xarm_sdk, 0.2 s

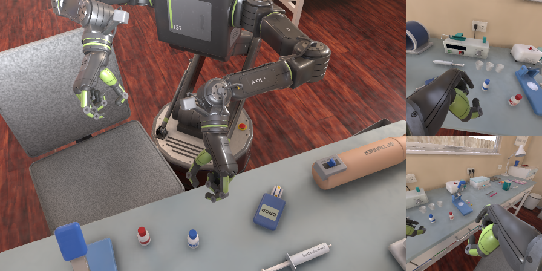R 635 70 185, 19 55 -81, 98 -17 11, 21, tips 17 22 106, 16 73 108, 6 44 74, -10 41 66, -22 40 59. L 686 308 77, 62 -26 -74, -38 -92 0, 15, tips 17 -26 107, 17 -68 108, 6 -44 74, -10 -40 66, -22 -39 60. Camera 1031 474 720, -59 -27 -76, -41 91 -1
right.set_servo_cartesian([635.1, 70.4, 184.8, 172.0, -35.1, 84.6])
right.set_gripper_position(190)
right.move_thumb(16.7, 21.7, 106.2)
right.move_index(16.5, 72.7, 108.1)
right.move_middle(6.1, 43.5, 74.1)
right.move_ring(-9.8, 40.7, 66.3)
right.move_little(-21.8, 39.6, 59.1)
left.set_servo_cartesian([686.4, 308.1, 77.4, -180.0, -42.2, -22.4])
left.set_gripper_position(132)
left.move_thumb(17.0, -25.9, 106.5)
left.move_index(17.4, -67.8, 108.0)
left.move_middle(6.1, -43.8, 74.1)
left.move_ring(-9.9, -40.5, 66.2)
left.move_little(-21.7, -38.6, 59.7)

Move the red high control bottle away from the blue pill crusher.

right.set_servo_cartesian([635.3, 70.1, 184.3, 172.0, -35.2, 84.5])
right.move_thumb(16.5, 20.7, 105.9)
right.move_index(16.3, 72.6, 108.0)
right.move_middle(6.1, 43.5, 74.0)
right.move_ring(-9.8, 40.7, 66.4)
right.move_little(-21.4, 39.5, 58.4)
left.set_servo_cartesian([721.1, 279.5, 72.9, -178.9, -50.5, -25.9])
left.set_gripper_position(131)
left.move_thumb(16.7, -26.2, 106.6)
left.move_index(17.0, -67.5, 107.9)
left.move_middle(6.0, -43.8, 74.2)
left.move_ring(-10.0, -40.0, 65.6)
left.move_little(-21.5, -39.4, 59.0)
